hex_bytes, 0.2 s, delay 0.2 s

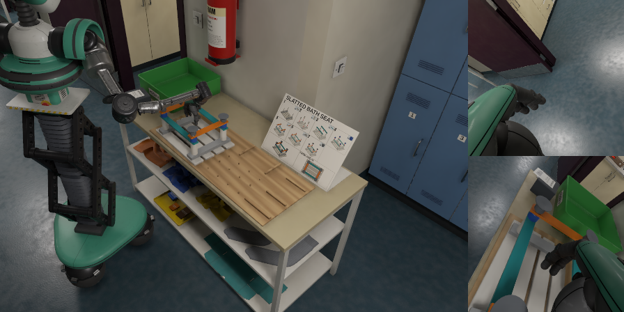R -177 1004 1450, 0 100 1, -51 0 86, 63, tips 15 8 124, 24 86 125, 6 86 125, -10 40 66, -21 39 60. L -1096 889 1807, 0 100 -1, -14 0 -99, 96, tips 15 12 123, 21 -106 124, 4 -106 125, -13 -107 122, -28 -104 102. Base. Camera 1220, 1 65 76, 100 -2 0

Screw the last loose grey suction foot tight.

87875C80B809805664592800800800800800800800800800800800800800800800800800800800800800000800800800800800800800800800800800800800800800800800800
